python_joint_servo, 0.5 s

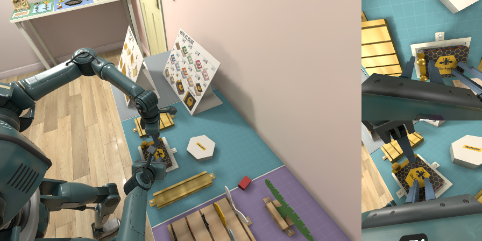R joints 93 40 -119 115 -139 20 49, 460 -20 50, 39 66 -64, 86 -50 0, 15. L joints 94 23 -103 87 -85 78 43, 494 76 57, 0 -1 -100, -35 -94 1, 34. Torso joints 353. Base. Camera 440 -427 711, 21 63 -75, 92 -39 -7
right.servo_j([1.629, 0.704, -2.074, 2.013, -2.433, 0.355, 0.852])
right.gripper.move(0.015)
left.servo_j([1.635, 0.399, -1.798, 1.512, -1.491, 1.362, 0.744])
left.gripper.move(0.034)
torso.move(0.353)
base.move(0.000, 0.000, 0.000)

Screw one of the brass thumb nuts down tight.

right.servo_j([1.628, 0.698, -2.081, 2.008, -2.427, 0.356, 0.850])
left.servo_j([1.628, 0.402, -1.801, 1.510, -1.498, 1.355, 0.741])
left.gripper.move(0.016)
